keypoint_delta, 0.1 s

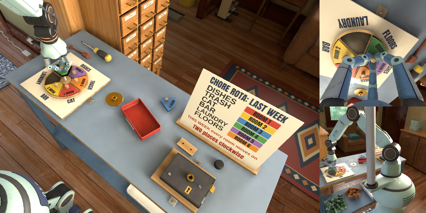R -357 668 630, -3 100 5, 67 -1 74, 8, tips 0 -11 146, 12 7 146, -10 6 146. Base. Camera 724, 7 83 56, 100 -8 0

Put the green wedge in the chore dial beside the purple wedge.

R496502498513500509503500496t500510495i487492493m513492492
